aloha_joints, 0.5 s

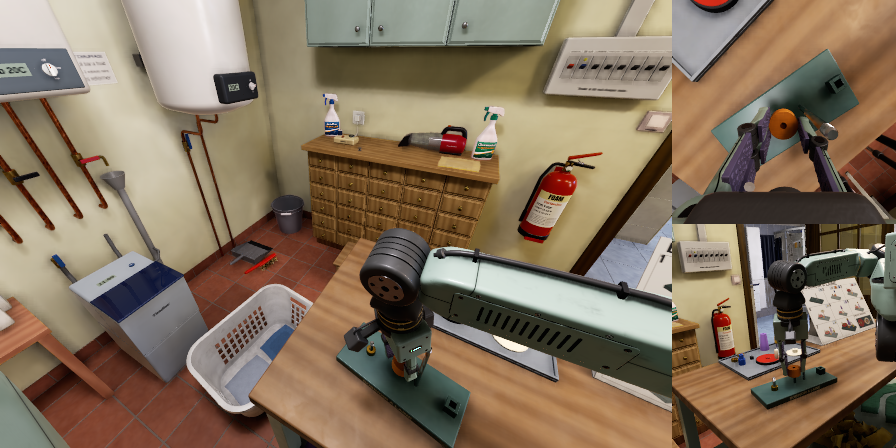R joints 59 109 -69 146 109 -94 134, 497 53 913, 15 -14 -98, -69 -72 0, 35. Torso joints 617. Base. Camera 233 43 1364, 72 40 -57, 49 -87 0
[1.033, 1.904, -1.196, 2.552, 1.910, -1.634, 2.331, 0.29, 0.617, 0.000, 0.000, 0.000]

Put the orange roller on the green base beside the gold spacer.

[1.017, 1.895, -1.252, 2.559, 1.868, -1.615, 2.342, 0.24, 0.617, 0.000, 0.000, 0.000]
